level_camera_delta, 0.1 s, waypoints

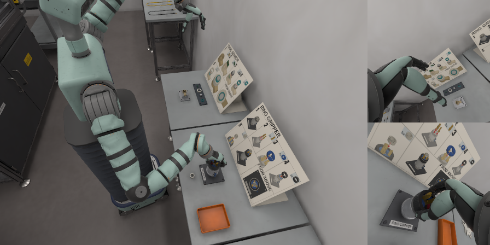R 167 847 429, 0 100 -1, 99 0 -13, 51, tips 14 7 104, 18 71 105, 3 71 105. L 53 415 877, 0 100 0, -92 0 -39, 81, tips 13 10 103, 18 -89 104, 3 -90 105. Base. Camera 960, 2 78 63, 100 -2 0

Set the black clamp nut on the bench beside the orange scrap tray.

R498500499501425501486t499516498i499492500m501495499 L500500501500500500500 B501500500
